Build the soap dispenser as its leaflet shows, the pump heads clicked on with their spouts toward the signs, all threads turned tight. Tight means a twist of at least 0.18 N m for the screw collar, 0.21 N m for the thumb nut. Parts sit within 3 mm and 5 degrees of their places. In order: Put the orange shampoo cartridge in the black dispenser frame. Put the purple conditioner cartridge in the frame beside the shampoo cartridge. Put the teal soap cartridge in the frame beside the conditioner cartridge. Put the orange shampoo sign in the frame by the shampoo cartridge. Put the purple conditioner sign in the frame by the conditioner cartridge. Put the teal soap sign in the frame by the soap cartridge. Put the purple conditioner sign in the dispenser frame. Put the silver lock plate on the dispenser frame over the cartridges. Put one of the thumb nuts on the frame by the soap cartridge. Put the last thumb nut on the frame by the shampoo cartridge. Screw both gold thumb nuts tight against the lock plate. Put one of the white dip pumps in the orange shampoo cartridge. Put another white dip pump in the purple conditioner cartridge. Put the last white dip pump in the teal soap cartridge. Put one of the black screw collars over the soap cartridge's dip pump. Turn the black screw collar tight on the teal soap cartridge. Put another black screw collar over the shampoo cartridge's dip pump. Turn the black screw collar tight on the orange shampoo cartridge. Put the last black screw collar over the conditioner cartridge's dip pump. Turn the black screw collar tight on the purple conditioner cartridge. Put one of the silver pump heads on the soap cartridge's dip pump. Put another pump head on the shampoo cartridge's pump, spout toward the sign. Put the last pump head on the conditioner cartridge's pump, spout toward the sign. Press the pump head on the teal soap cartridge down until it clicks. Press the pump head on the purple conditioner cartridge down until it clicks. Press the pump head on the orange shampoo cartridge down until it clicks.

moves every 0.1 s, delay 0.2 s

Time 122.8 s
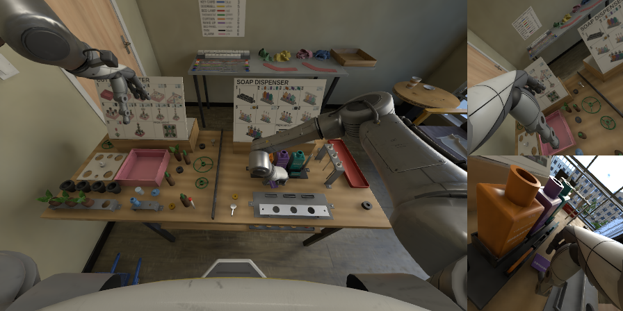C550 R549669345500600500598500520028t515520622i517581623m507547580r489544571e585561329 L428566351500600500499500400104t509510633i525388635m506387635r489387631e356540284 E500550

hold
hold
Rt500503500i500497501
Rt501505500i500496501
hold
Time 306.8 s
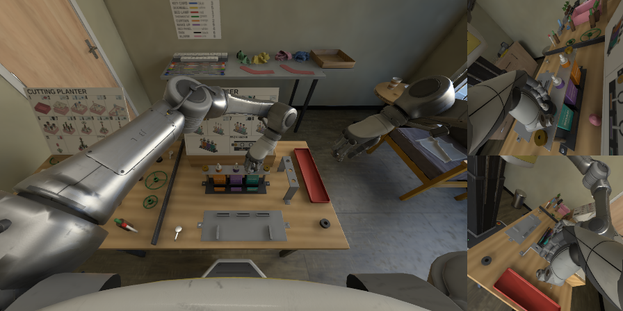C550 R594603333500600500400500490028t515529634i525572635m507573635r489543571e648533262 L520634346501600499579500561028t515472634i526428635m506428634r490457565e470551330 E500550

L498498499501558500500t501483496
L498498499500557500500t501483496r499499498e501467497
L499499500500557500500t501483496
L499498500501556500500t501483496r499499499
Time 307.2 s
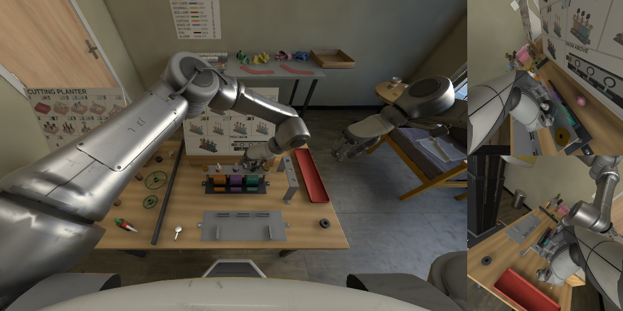C550 R594603333499600500400499491028t515529634i525572635m507573635r489543571e648533262 L520634346500600499598500480028t515472634i526428635m506428634r490456562e474539329 E500550

L499498500501556500500t501483496r500498499
L499499500500557500500t501483495
L499498499500557500500t501482495
L499498499500556500500t501482495
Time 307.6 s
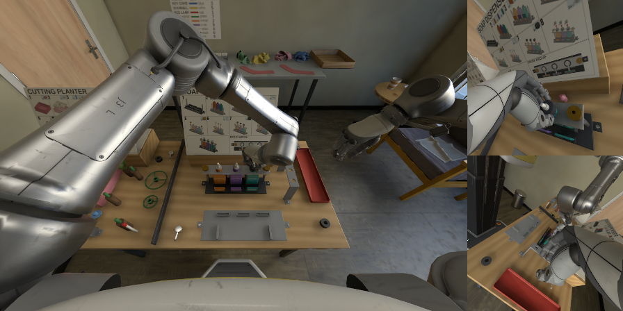C550 R594603334499600500400500491028t515529634i525572635m507573635r489543571e648533262 L520634346500600500549500413028t515473634i526428635m506428634r489454560e470525328 E500550

L499498499500549499500t500483496e472485502
L498498499500537499500t500483496
L499498499500522499500t500483496
L499498499500508499500t500484496
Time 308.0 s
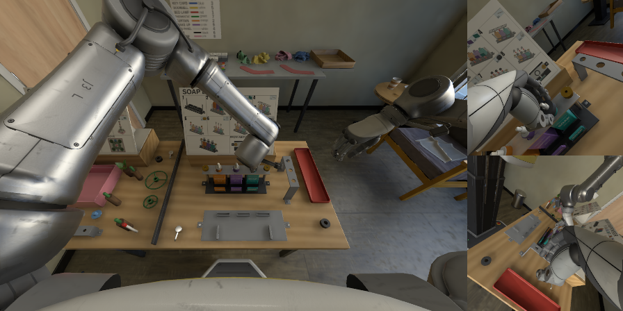C550 R594603334500600500400500491028t515529634i525572635m507573635r489543571e648533262 L520634346499600500470500404028t515472634i526428635m506428634r489453560e458517329 E500550

L499498499500501499500t500484496
Lt500484496
Lt500484496
Lt500483496
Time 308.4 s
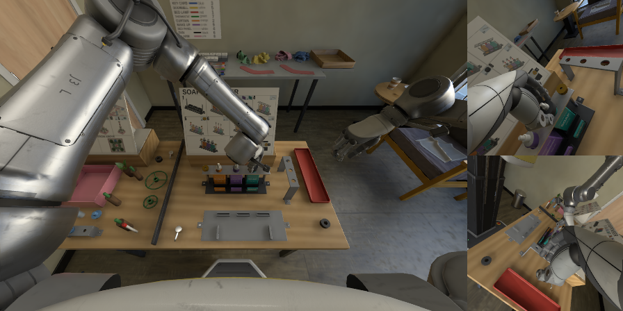C550 R595603333500600500400500491028t515529634i525572635m507573635r489543571e648533262 L520634346499600500452500413028t515472634i526427635m507428635r489453560e454515329 E500550

Lt500483496
L499498500t500483496
Lt500483495
Lt500483495
Lt500483495
Lt500483495
Lt500488497i499506499m500504499
L499498499500497500500t500496500i500502500m500501500
L499498499500493500500t500501500i500499500m500499500
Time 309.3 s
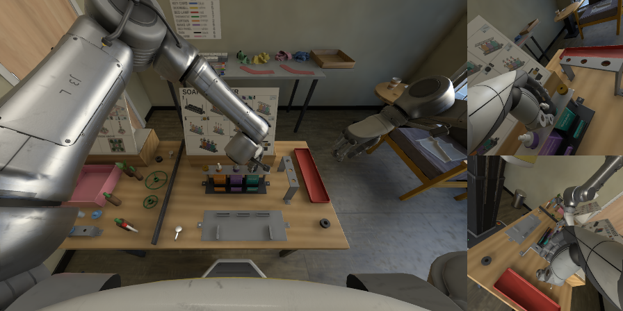C550 R595603334500600500400500491028t515529634i525572635m507573635r489543571e648533262 L520634346500600500452500412028t515472634i526427635m507428635r489453560e454515329 E500550

L499498499500485500500
L499499499500474500500i500499500m500499500
L499499499500460500500t500500499i500498500m500499500
L500499499500449500500t500502500i500496500m500496500e531518498
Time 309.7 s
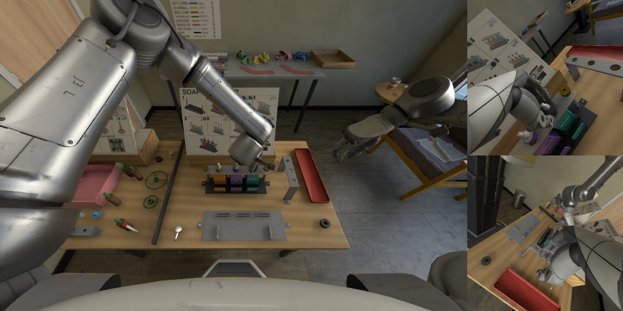C550 R595603334500600500400500491028t515529634i525572635m507573635r489543571e648533262 L520634346500600500468500405032t514475634i526426635m507427635r489453560e456516329 E500550

L500500499500444501500t500502500i500497500
L499500498500443501500t500502500
L498500498500443500500
L498500498500443500500i500499500r500502505
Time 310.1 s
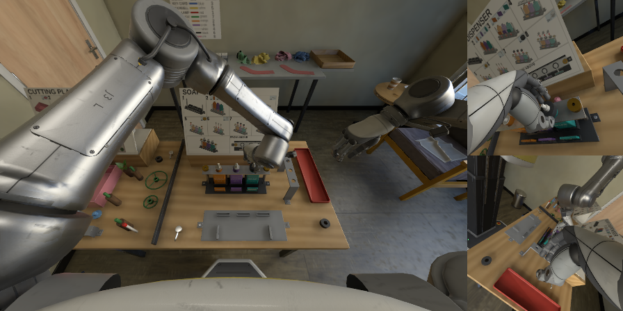C550 R595603334500600500400500491028t515529634i525572635m507573635r489543571e648533262 L520634346500600500541500409037t514477634i526423635m507423635r489453560e467523329 E500550

L499500498500444501500m500499500
L499500498500444501500t500499500r500501506
L499500498500444500500r500501506
L499500498500444499500r500501505
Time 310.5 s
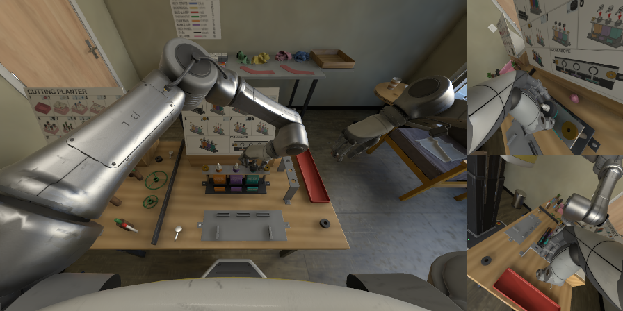C550 R594603334500600500400500490028t515529634i525572635m507573635r489543571e648533262 L520633346500600500595500470039t514478634i526422635m507422635r489455564e474535328 E500550

L499500499500443499500r500502504
L498500499500443500500
L498500499500444500500
L498500499500444499500r500500501
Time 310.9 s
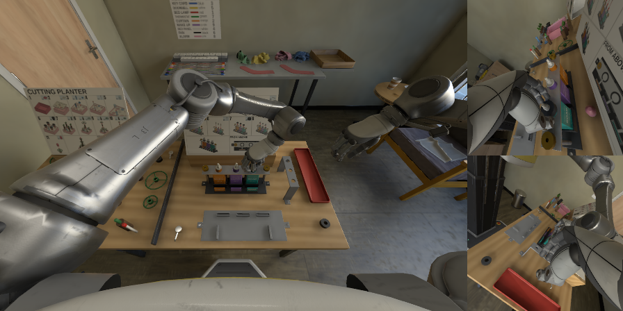C550 R594603333500600500400500491028t515529634i525572635m507573635r489543571e648533262 L520633346500600500585500552039t514477634i526422635m507422635r489456570e473548329 E500550

L498500499500444499500
L498500499500443499500e457511509
L499500499500444499500
L499499499500446499500
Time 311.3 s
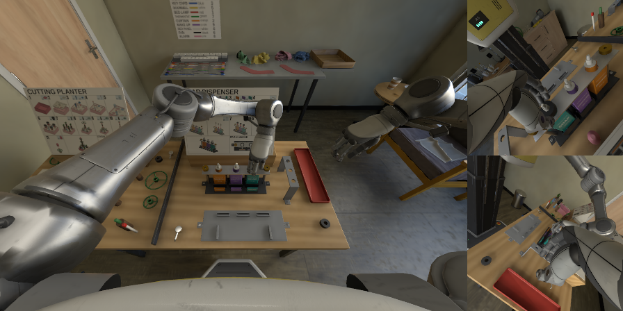C550 R594603333500600500400500491028t515529634i525572635m507573635r489543571e648533262 L520634345500600500518500598039t514477634i526422635m507422635r489457571e461557332 E500550

L499499499500457498500
L498499498501470498500
L499499498501484499500
L500499499500495499500
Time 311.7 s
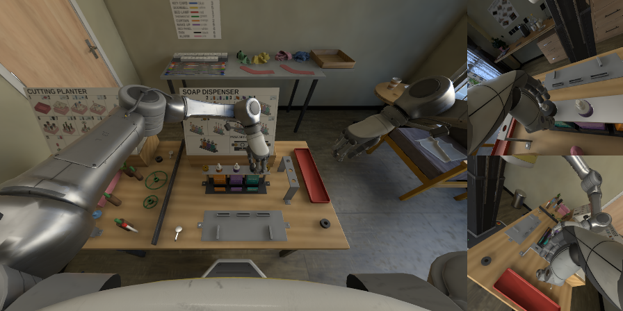C550 R595603333500600500400500491028t515529634i525572635m507573635r489543571e649533262 L520634346500600500450500587039t514477634i526422635m507422635r489457571e440559334 E500550

hold
hold
hold
hold
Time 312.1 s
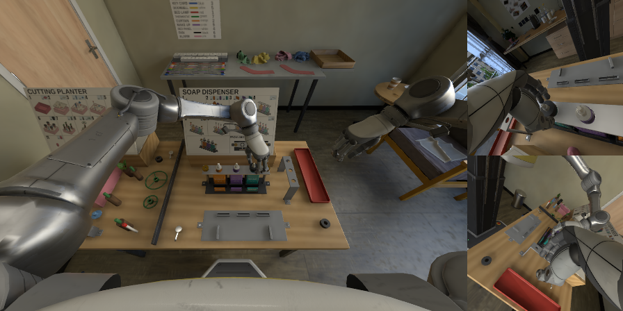C550 R595603333499600500400500491028t515529634i525572635m507573635r489543571e648533262 L521634346500600500442500582039t514477634i526422635m507422635r489457571e435559334 E500550

L498500498
L498500498
hold
hold
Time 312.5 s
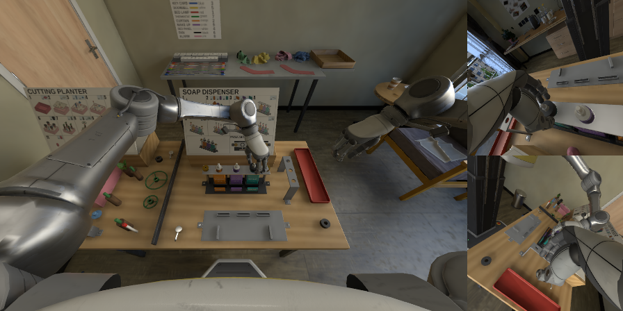C550 R595603333500600500400500490028t515529634i525572635m507573635r489543571e648533262 L520634345500600500443500582039t514477634i526422635m507422635r489457571e435559334 E500550

L499499499500501500500t500499500i500502500m500501500
L499499499500503500500t501496500i500505500m500504500
L499499499501504500500
L499499498501505500500t501496500i500505500m500504500
L499499498500510500500t500502500i500504500m500504500
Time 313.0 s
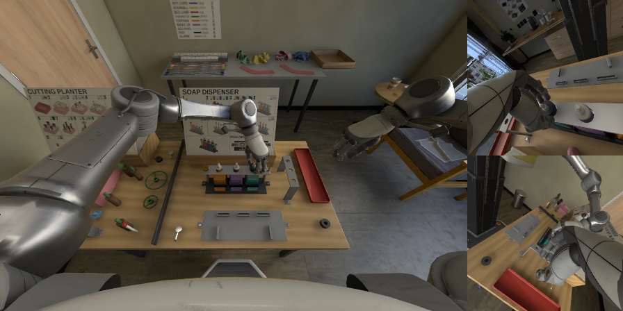C550 R595603333500600500400500491028t515529634i525572635m507573635r489543571e648533262 L520634346500600500445500583034t514475634i526425635m507424635r489457571e436559334 E500550

L499499499500519500500m500504500
L499500499500535500500t500496500i499501500m500501500
L499500499501550501500t501488498i499504499m500503499r500500497
L499499499501556501500t502481496i498508498m500506497
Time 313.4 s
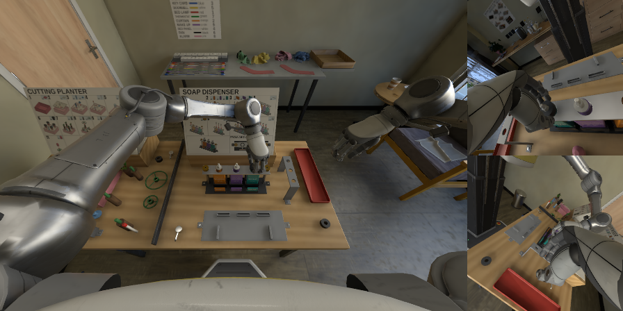C550 R595603333500600500400500491028t515529634i525572635m507573635r489543571e649533262 L520634346501600500465500594032t514476634i526428636m507427635r489457571e441559334 E500550

L500499499500557501500t501482495i499509497m500508496r500500497
L499499498500557501500t501482495i499510497m500510496r500500497
L499498498501558501500t501483496m500510497r500500497
L499498499501558501500t501482496r500500497
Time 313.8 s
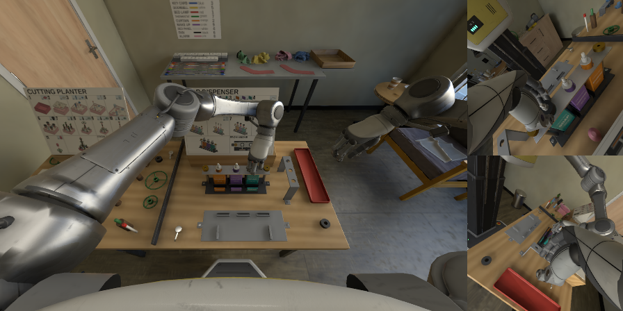C550 R594603333500600500400500490028t515529634i525572635m507573635r489543571e648533262 L520634346501600499545500590028t515472634i526429635m507427635r489457568e461557332 E500550

L498498499501558501500t501482496r500499497
L498498499501558500500t501482495r500499497
L499498499501557500500t501481495m500509497r500499497
L499499499501557501500t501481495r500499497e504467496
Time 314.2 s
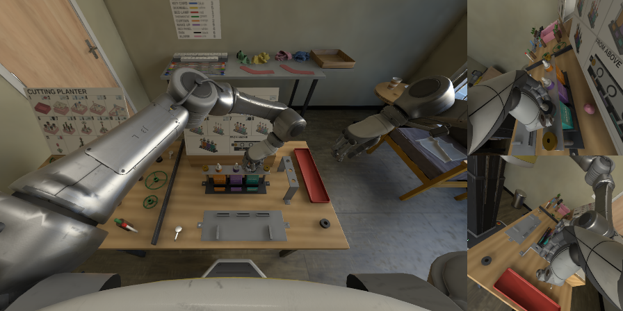C550 R594603333500600500400500490028t515529634i525572635m507573635r489543571e648533262 L520634346501600499597499524028t515473634i526429635m507428635r489456564e473548329 E500550

L498498499501557501500t501482495
L498498499500557500500t501481495r500499498
L499499500500557500500t501481495r500498499
L498498500500557500500t501481495
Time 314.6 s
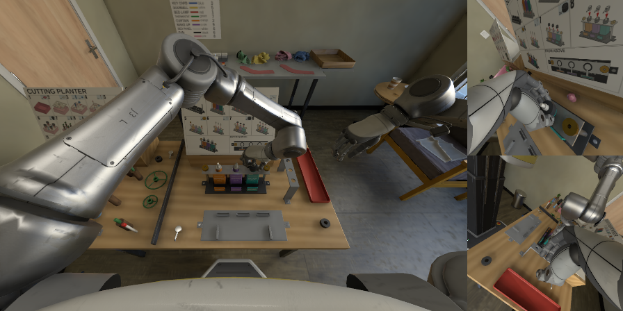C550 R594603333499600500400499490028t515529634i525572635m507573635r489543571e648533262 L520634346500600500582500443028t515473634i526429635m507428635r489455561e474533328 E500550

L498498499500557500500t501481495
L499499499500557499500t501481495
L498498499500555499500t501481495e470481502
L498498499500545499500t501481495
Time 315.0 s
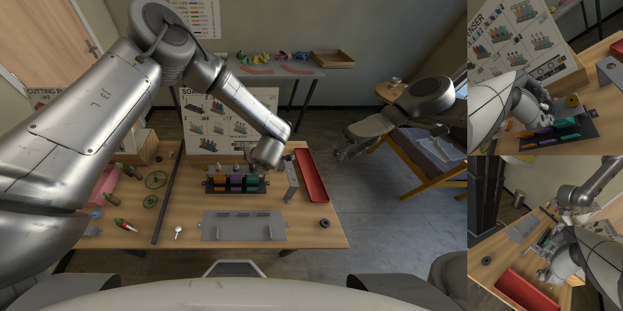C550 R594603334499600500400499491028t515529634i525572635m507573635r489543571e648533262 L520634346499600499510500401028t515473634i526429635m507428635r489453560e465522329 E500550

L498498499500531499500t501481495
L498498500500516499500t501482495
L498498500500505499500t501482495
Lt501481495
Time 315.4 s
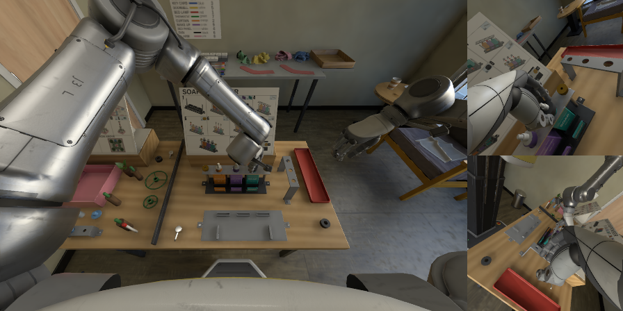C550 R594603334500600500400500491028t515529634i525572635m507573635r489543571e648533262 L520634346499600500453499412028t515473634i526429635m507428635r489453560e455516329 E500550

Lt501482495
Lt500486497i499507499m499507498
L498498500500496499500t500495499i500502499m500502499
L498498500500493499500t500501500i500500499m500499500
L499499500500484500500i500499500
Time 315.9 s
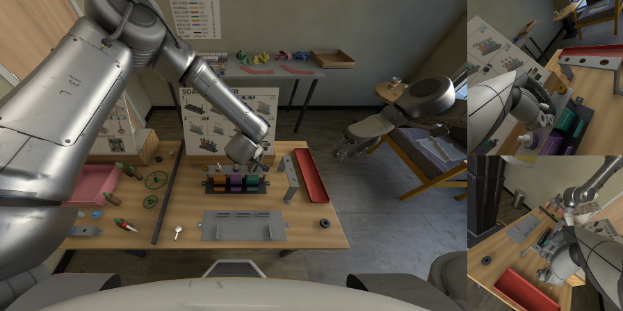C550 R594603333500600500400500491028t515529634i525572635m507573635r489543571e648533262 L520634346499600500451500413028t515473634i526429635m507428635r489453560e454516330 E500550

L499499500500474500500t500501500m500499500
L499499499500461500500i500499500e524512499
L499499499500450500500t500502500i499497500m500497500
L500500499500444500500t499504500i500496500m500496500
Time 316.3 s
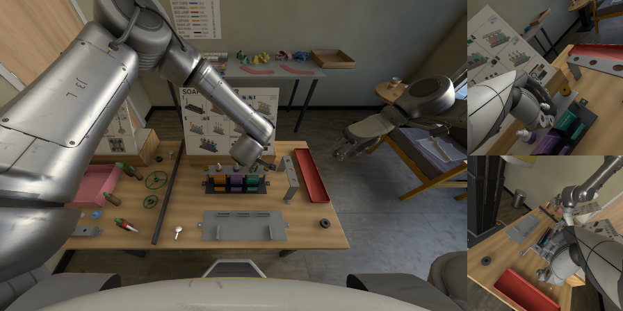C550 R595603334500600500400500491028t515529634i525572635m507573635r489543571e648533262 L520634346500600500472500404032t514475634i527427636m507426635r489453560e457518330 E500550

L500500499500442500500t499503499
L499500498500443500500
L499500498500443500500t500499500i499498500m500499500r500502505
L499500498500443500500r500503507
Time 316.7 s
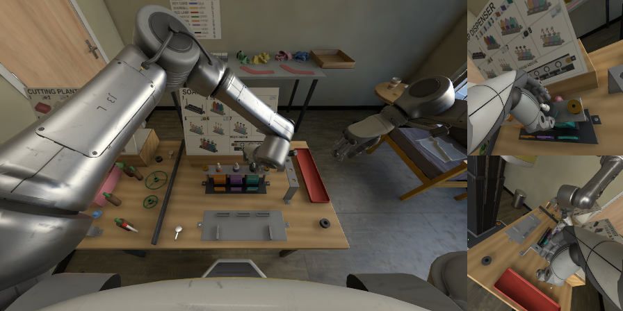C550 R594603334500600500400500491028t515529634i525572635m507573635r489543571e648533262 L520634346500600500548500412039t514478634i527424635m507423635r489453560e468526329 E500550

L499500498500443500500r500503507
L499500499500443500500r500501506
L499500499500443500500
L498500499500444500500r500500503
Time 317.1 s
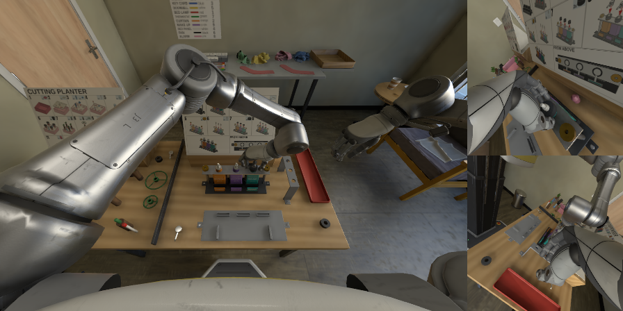C550 R594603334500600500400500491028t515529634i525572635m507573635r489543571e648533262 L520634346500600500598500478040t514478634i526422635m507422635r489456567e474539329 E500550

L499500498500444499500e491528503
L499500499500443499500
L498499499500443499500
L498499499500443499500
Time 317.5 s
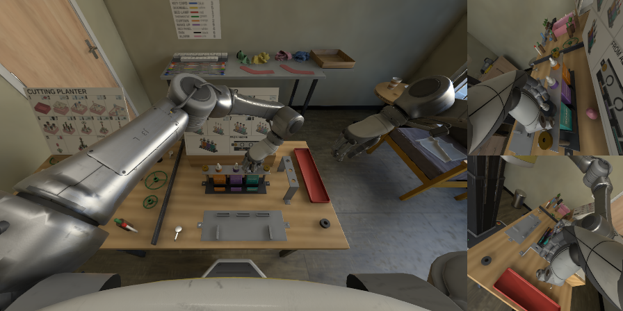C550 R594603333500600500400500491028t515529634i525572635m507573635r489543571e648533262 L520634345500600500581500559039t514478634i526422635m507422635r489456571e471552330 E500550

L498500499500444499500
L498500499500444499500
L499499499500445499500e445505504
L499499499500455498500
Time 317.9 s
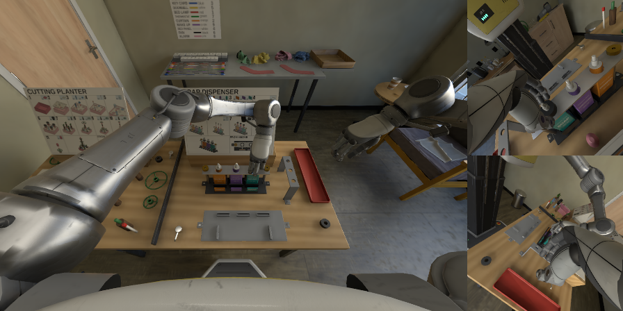C550 R594603333500600500400500491028t515529634i525572635m507573635r489543571e648533262 L520634345499600500510500600039t514478634i526422635m507422635r489456571e456559333 E500550

L499499499500468498500
L499499499501483499500
L499499499501494499500
hold
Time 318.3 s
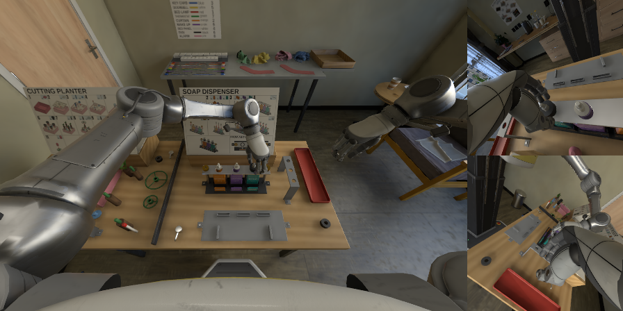C550 R595603333500600500400500491028t515529634i525572635m507573635r489543571e649533262 L521634345499600499446500584039t514477634i526422635m507422635r489456571e437559334 E500550

hold
L499499499500502500500t500498500i500502500m500502500
L498499499500503500500t501495500i500505500m500505500
L499499499500504500500t501491500i500506500m500509500
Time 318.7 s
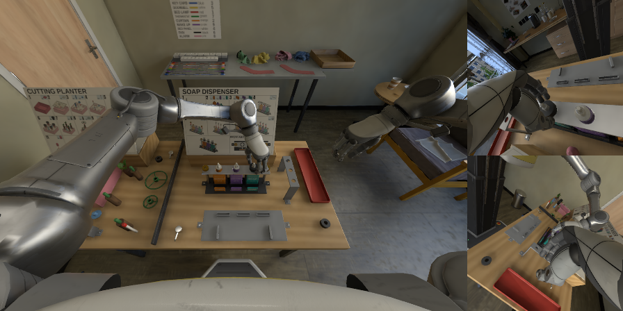C550 R595603333500600500400500491028t515529634i525572635m507573635r489543571e648533262 L520634346500600500442500581039t514477634i526422635m507422635r489456571e435559334 E500550

L499499498500505500500t501495500i500505500m500505500
L499499498500510500500t500501500i500505500m500500499
L499500499500517499500t501492498i500504499m500504498
L499500499500531500500t502478494i499509497m499511496r500500498
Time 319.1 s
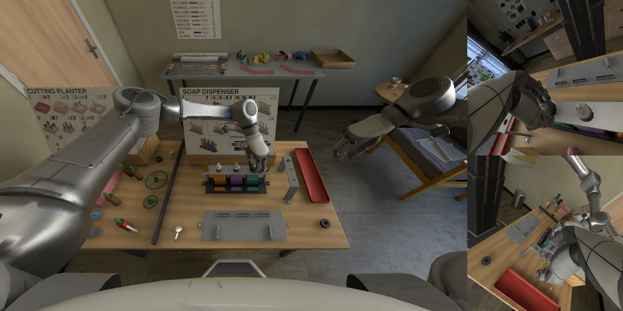C550 R595603333500600500400500491028t515529634i525572635m507573635r489543571e648533262 L520634346500600500446500584030t515473635i526427636m507427636r489456571e437559334 E500550

L499500499501544500500t504466488i498514495m499516494r500500497
L499499499501551500500t504463486i497517494m499518493r500500497
L499499498500552501500t504464486r500500497
L499499498500552501500t504465486r500500497
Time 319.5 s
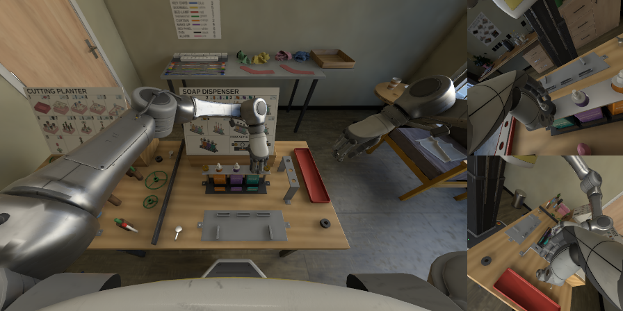C550 R595603333500600500400500491028t515529634i525572635m507573635r489543571e649533262 L520634346501600500487500599027t515472634i526429635m506428635r489456569e449560334 E500550

L499499498501552501500t504465486r500500497
L499499498501552501500t503465486i498517494r500499497
L498499499500552501500t503465486r500499497
L498499499500552501500t503465486r500499497
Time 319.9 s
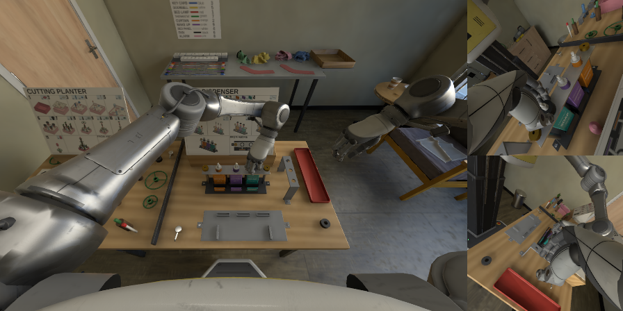C550 R594603333500600500400500490028t515529634i525572635m507573635r489543571e648533262 L520634346501600500560500580026t515471634i525428635m506428635r489456566e467555331 E500550

L498499499501552500500t503465486r500499497
L498499499501552500500t503465486e510470496
L498499499501551501500t503465486r500499498
L498498499500551501500t503465486r500499499
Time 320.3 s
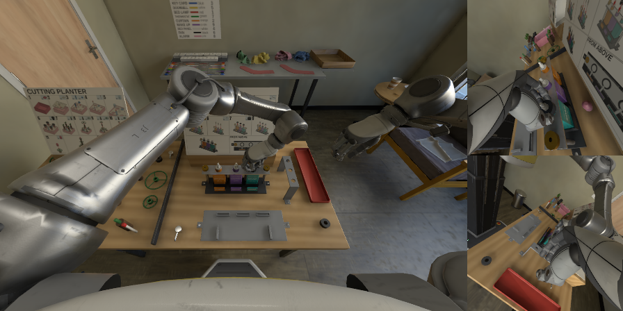C550 R594603333499600500400500490028t515529634i525572635m507573635r489543571e648533262 L520635346501600499599499515026t515471634i526429635m506428635r489455562e473546329 E500550

L498498500500550500500t503465486
L498499500500546500500t503465486
L498498500501543500500t503465486
L498498500501541500500t503464486
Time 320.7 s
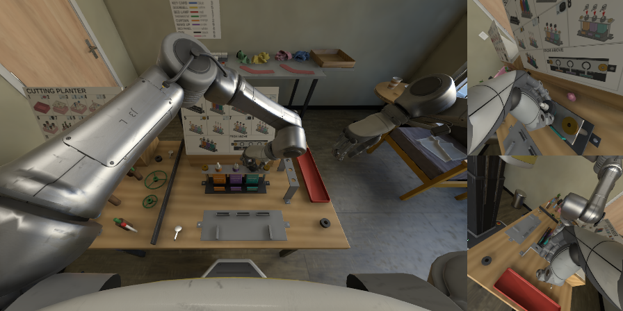C550 R594602334499600500400499491028t515529634i525572635m507573635r489543571e648533262 L520634346500600499582500442026t515471634i526429635m506428635r489454560e473532328 E500550

L498499500500540500500t503464486
L498499500500540500500t503464486
L499498500500540499500t503464486i497518494m501515494
L501498500500540499500t503464486i497519494m501512495
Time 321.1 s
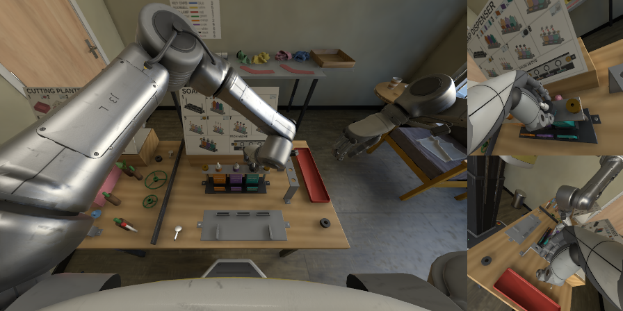C550 R594602334499600500400499491028t515529634i525572635m507573635r489543571e648533262 L520634346499600500533500406026t515471634i526428635m505430635r489454560e467523329 E500550

L502498500500537499500t502464486i497520494m501510496
L503498499500524499500t502465486m500507497
Lt502465486i498521493
Lt502466486i499522493m500505498
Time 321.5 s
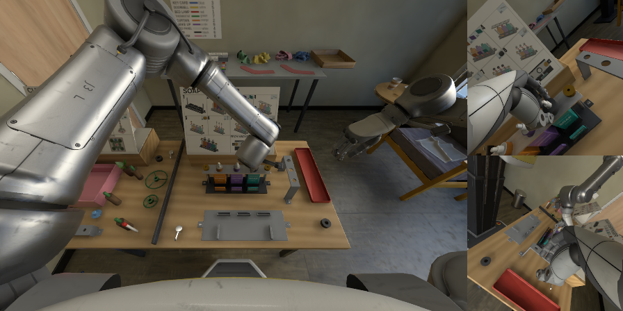C550 R595602334500600500400500491028t515529634i525572635m507573635r489543571e649533262 L520634346498600500476500403023t515470634i524427635m506435633r489454560e459518330 E500550

Lt501467486i499522493m500504498
L506498498499501498500t501467486
L506498498499507498500t501467486
L506498498499514499500t501467486e497495500
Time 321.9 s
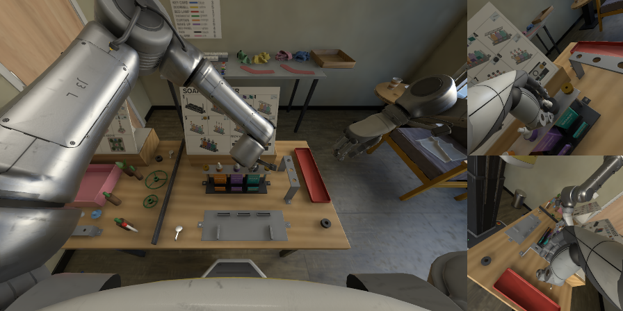C550 R595602333500600500400500491028t515529634i525572635m507573635r489543571e649533262 L519634346498600501468500405021t515469634i525427635m506437633r489454560e457517329 E500550

L506498498500516499500t503467486i498519494m500508495
L506498497500514499500t503468487i498520494m500507496
L506498497499509499500t503468487
Lt503468487
